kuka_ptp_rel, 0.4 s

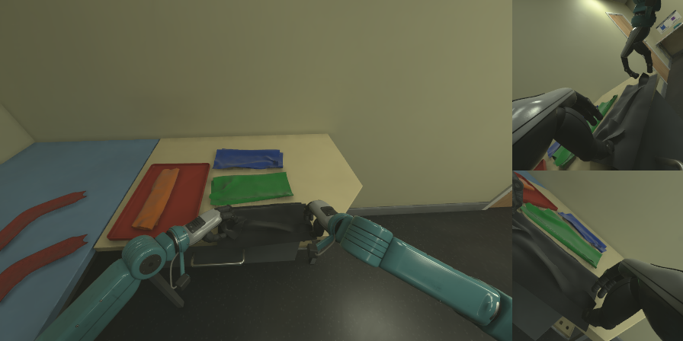R joints 36 44 -51 127 9 -74 60, 482 -161 836, 20 7 -98, 98 8 20, 32, tips 15 24 124, 21 71 125, 4 70 125. L joints 11 31 -26 117 45 -32 -12, 477 83 833, 38 -43 -82, -63 53 -57, 40, tips 15 -19 124, 21 -74 125, 4 -75 125. Torso joints 262. Base. Head 0 41. Camera 170 0 1325, 75 0 -66, 0 -100 0

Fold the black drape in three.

R: PTP_REL {A1 -0.36, A2 -0.25, A3 -0.24, A4 -0.45, A5 -0.62, A6 0.44, A7 0.11}
R: GRIP(32.2)
L: PTP_REL {A1 1.27, A2 -1.43, A3 -0.57, A4 -1.12, A5 -0.79, A6 -0.64, A7 0.12}
L: GRIP(39.6)
